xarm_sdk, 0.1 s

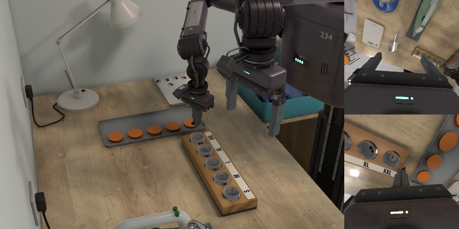R 290 -320 888, 0 0 -100, 15 -99 0, 0. L 558 179 1269, 0 0 -100, 0 -100 0, 110. Base. Camera 1148 723 1774, -49 -68 -53, -81 59 -1
right.set_servo_cartesian([289.7, -320.1, 888.2, -180.0, -0.1, 8.4])
right.set_gripper_position(1)
left.set_servo_cartesian([558.0, 178.7, 1268.9, 180.0, -0.1, 0.0])
left.set_gripper_position(850)
base.move(0.0, 0.0, 0.0)

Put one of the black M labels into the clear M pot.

right.set_servo_cartesian([260.9, -363.1, 887.7, -179.9, -0.1, 0.5])
right.set_gripper_position(148)
left.set_servo_cartesian([557.3, 178.4, 1269.4, 180.0, -0.1, 0.0])
